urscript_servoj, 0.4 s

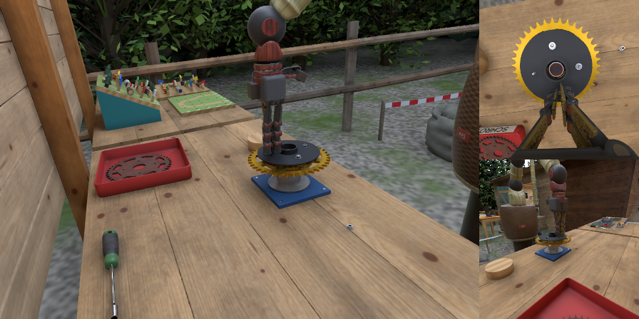R joints -11 42 28 62 0 47 -10, 732 143 131, 1 0 -100, -36 93 0, 7. Torso joints 391. Base. Camera 715 882 435, 12 -90 -41, -99 -10 -8
servoj([-0.1999, 0.7387, 0.4944, 1.0827, 0.0012, 0.8117, -0.1689])
rq_move(242)
set_torso([0.391])
set_base([0.000, 0.000, 0.0000])

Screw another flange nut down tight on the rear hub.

servoj([-0.2014, 0.7407, 0.4941, 1.0825, -0.0034, 0.8121, 0.1589])
rq_move(246)
set_base([0.000, 0.000, 0.0001])
